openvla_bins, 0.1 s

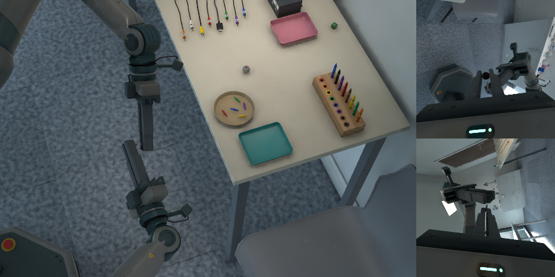R -194 20 1542, -35 -86 37, -45 50 74, 5. L -153 14 1565, 1 95 31, 33 29 -90, 22. Camera 1540, 1 -51 -86

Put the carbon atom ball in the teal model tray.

129 129 129 125 128 129 0 128 128 128 128 128 128 0
